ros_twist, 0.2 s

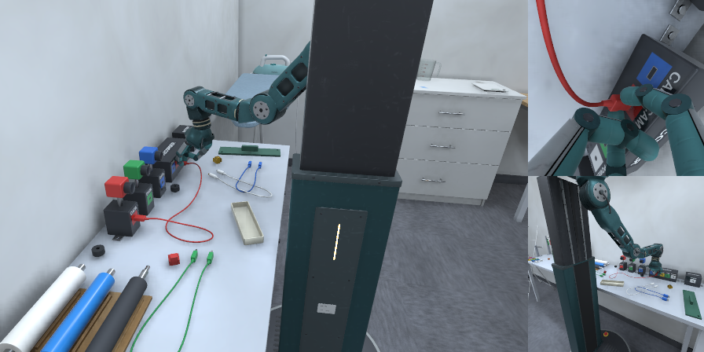R 265 496 51, 4 49 -87, 10 87 49, 24, tips 0 30 107, 12 7 151, -15 9 152. Base. Camera -884 119 596, 89 7 -45, 10 -99 4

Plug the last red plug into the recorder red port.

twist: {linear: {x: 0.001, y: -0.001, z: -0.011}, angular: {x: 0.37, y: -0.01, z: 0.02}}
gripper: {position: 0.010}
thumb: {thumb_x: 0.000, thumb_y: 0.000, thumb_z: 0.000}
index: {index_x: 0.000, index_y: 0.000, index_z: 0.000}
middle: {middle_x: 0.000, middle_y: 0.000, middle_z: 0.000}
cmd_vel: {linear: {x: 0.000, y: 0.000}, angular: {z: 0.00}}
